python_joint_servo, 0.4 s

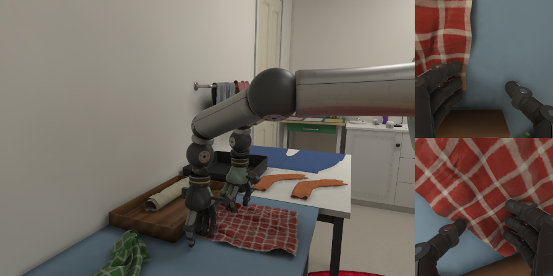R joints 90 6 -114 63 -68 10 85, 612 -50 18, 0 0 -100, 42 91 1, 50, tips 0 -32 145, 23 36 147, 0 35 147, -23 33 147. L joints 91 19 -114 61 -72 9 45, 641 206 21, 0 8 -100, 0 100 8, 56, tips 0 37 145, 23 -36 147, 0 -36 147, -23 -36 146. Torso joints 696. Camera 283 869 448, 43 -88 -19, -90 -44 0
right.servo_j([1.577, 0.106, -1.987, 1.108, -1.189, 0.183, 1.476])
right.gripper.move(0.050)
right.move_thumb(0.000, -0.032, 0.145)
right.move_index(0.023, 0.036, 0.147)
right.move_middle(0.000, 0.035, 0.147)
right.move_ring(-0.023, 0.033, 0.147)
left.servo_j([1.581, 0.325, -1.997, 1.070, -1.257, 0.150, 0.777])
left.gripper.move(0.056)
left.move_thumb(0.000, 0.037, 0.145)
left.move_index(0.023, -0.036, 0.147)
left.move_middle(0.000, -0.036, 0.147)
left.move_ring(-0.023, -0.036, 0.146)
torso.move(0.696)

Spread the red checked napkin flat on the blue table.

right.servo_j([1.620, 0.114, -1.995, 1.134, -1.205, 0.212, 1.373])
right.gripper.move(0.039)
right.move_thumb(0.000, -0.030, 0.144)
right.move_index(0.023, 0.031, 0.147)
right.move_middle(0.000, 0.030, 0.146)
right.move_ring(-0.023, 0.030, 0.146)
left.servo_j([1.579, 0.323, -2.000, 1.072, -1.255, 0.142, 0.781])
left.move_thumb(0.000, 0.038, 0.145)
left.move_index(0.023, -0.037, 0.147)
left.move_middle(0.000, -0.036, 0.146)
left.move_ring(-0.023, -0.037, 0.147)
